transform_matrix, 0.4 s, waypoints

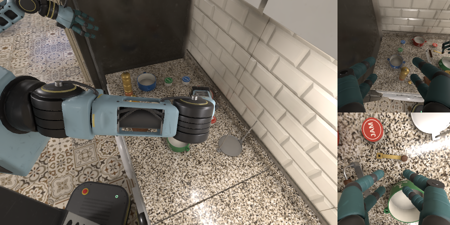R 382 -583 96, 8 -11 -99, -95 -30 -4, 34, tips 19 -25 131, 19 25 131, -19 25 131, -19 -25 131. L 585 -64 412, 46 -67 -58, -82 -57 0, 67, tips 19 42 131, 19 -42 131, -19 -42 131, -19 42 131. Base. Camera -126 -471 813, 61 4 -79, 13 -99 5
right matrix: 0.296 -0.952 0.082 0.382 -0.946 -0.304 -0.112 -0.583 0.131 -0.045 -0.990 0.096; gripper: 0.034; thumb: 0.019 -0.025 0.131; index: 0.019 0.025 0.131; middle: -0.019 0.025 0.131; ring: -0.019 -0.025 0.131
left matrix: 0.334 -0.822 0.461 0.585 -0.480 -0.569 -0.668 -0.064 0.811 0.002 -0.584 0.412; gripper: 0.067; thumb: 0.019 0.042 0.131; index: 0.019 -0.042 0.131; middle: -0.019 -0.042 0.131; ring: -0.019 0.042 0.131
base: 0.000 0.000 0.000

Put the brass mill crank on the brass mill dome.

right matrix: 0.174 -0.984 0.022 0.368 -0.979 -0.176 -0.101 -0.610 0.103 -0.004 -0.995 0.067
left matrix: 0.334 -0.822 0.461 0.585 -0.480 -0.569 -0.668 -0.063 0.811 0.002 -0.584 0.412; gripper: 0.068
